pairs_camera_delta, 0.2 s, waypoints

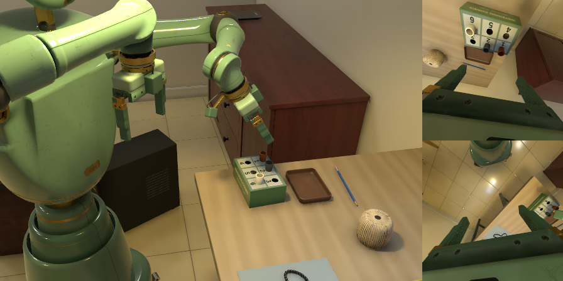R -141 -41 853, 0 84 54, 48 -47 74, 110. L 128 -35 1067, 50 65 57, -25 -53 81, 110. Camera 731, 0 -84 -54

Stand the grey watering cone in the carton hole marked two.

R: position x=+0 y=+0 z=+0 | L: position x=-5 y=-5 z=+0 rotation rx=+0.3 ry=-0.4 rz=+0.1
